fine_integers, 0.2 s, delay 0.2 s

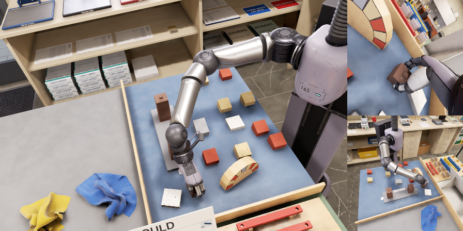R 588 -117 21, 1 1 -100, 37 93 1, 43, tips 13 11 104, 19 67 105, 5 67 105, -9 34 49. Base. Camera 900 216 868, -42 -54 -73, -71 70 -10
58838,-11663,2077,5975,30794,111,4259,1253,1146,10441,1938,6671,10535,500,6659,10515,-855,3423,4943,0,0,0

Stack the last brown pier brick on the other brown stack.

58606,-12552,7284,8904,30116,85,2773,1397,3419,10018,1873,5622,10415,464,5401,10219,-855,3524,4759,-3,2,0
